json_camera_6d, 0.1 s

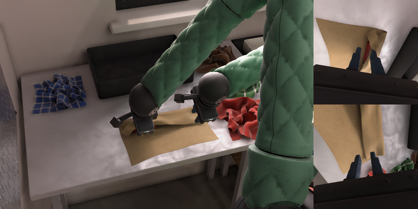R 131 34 1293, -13 39 91, -26 -90 35, 24. L -57 69 1250, -13 40 91, -26 -90 35, 24. Camera 943, 0 -75 -66
{"right": {"position": [0.131, 0.034, 1.293], "rotation": [-0.956, 0.192, -0.222, -0.261, -0.901, 0.346], "gripper": 0.024}, "left": {"position": [-0.057, 0.069, 1.250], "rotation": [-0.956, 0.194, -0.221, -0.264, -0.897, 0.354], "gripper": 0.024}}

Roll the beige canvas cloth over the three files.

{"right": {"position": [0.131, 0.029, 1.284], "rotation": [-0.957, 0.188, -0.222, -0.272, -0.851, 0.450], "gripper": 0.024}, "left": {"position": [-0.056, 0.065, 1.241], "rotation": [-0.956, 0.195, -0.220, -0.277, -0.850, 0.448], "gripper": 0.024}}
